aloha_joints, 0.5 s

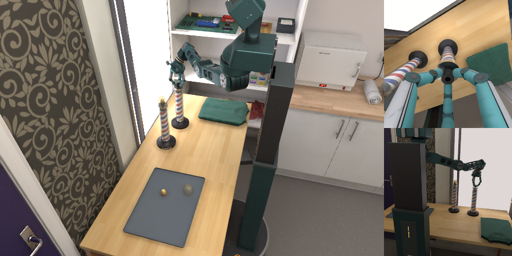R joints 52 65 34 40 -95 98, 499 -425 339, 0 0 -100, -82 -57 0, 25, tips 0 -21 152, 18 10 153, -18 10 152. Torso joints 790. Base. Camera -56 1059 1271, 23 -73 -64, -96 -29 -1
[0.911, 1.139, 0.591, 0.701, -1.657, 1.712, 0.17, 0.000, -0.021, 0.152, 0.018, 0.010, 0.153, -0.018, 0.010, 0.152, 0.790, 0.000, 0.000, 0.000]

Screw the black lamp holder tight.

[0.904, 1.006, 0.879, 0.643, -1.579, 2.059, 0.04, 0.000, -0.010, 0.148, 0.004, 0.003, 0.146, -0.005, 0.003, 0.146, 0.790, 0.000, 0.000, 0.000]
